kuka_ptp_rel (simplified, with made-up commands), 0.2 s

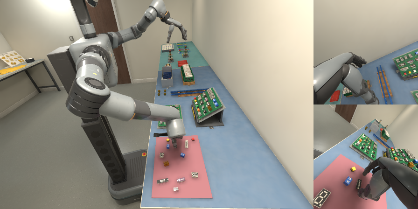R joints 0 92 -40 113 121 -32 -76, 365 -361 896, 0 0 -100, 38 92 1, 25, tips 17 18 124, 26 74 125, 6 44 74, -13 40 66. L joints 74 60 -45 123 66 -98 71, 551 94 1323, 0 0 -100, -100 0 0, 96, tips 17 13 122, 29 -106 123, 6 -107 125, -18 -107 121. Torso joints 803. Base. Camera 221 -877 1509, 11 82 -56, 97 -22 -12

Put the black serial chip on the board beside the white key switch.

R: PTP_REL {A1 -0.12, A2 -0.04, A3 0.07, A4 -0.11, A5 0.15, A6 -0.02, A7 -0.24}
R: GRIP(24.7)
L: PTP_REL {A1 0.09, A2 -0.06, A3 -0.01, A4 0.08, A5 0.01, A6 -0.12, A7 0.12}
